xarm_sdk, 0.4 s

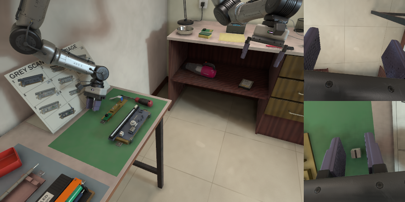R 33 -288 26, 30 -49 -82, -86 -52 0, 31. L 524 195 323, 6 -33 -94, -91 -40 8, 94. Base. Camera 847 -447 621, -68 42 -60, 55 83 -4
right.set_servo_cartesian([32.8, -287.8, 26.1, -180.0, -35.1, -58.9])
right.set_gripper_position(282)
left.set_servo_cartesian([524.1, 194.9, 322.5, 175.0, -19.1, -64.6])
left.set_gripper_position(850)
base.move(0.0, 0.0, 0.0)

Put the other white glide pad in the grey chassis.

right.set_servo_cartesian([33.0, -288.1, 26.2, -180.0, -35.2, -58.9])
right.set_gripper_position(0)
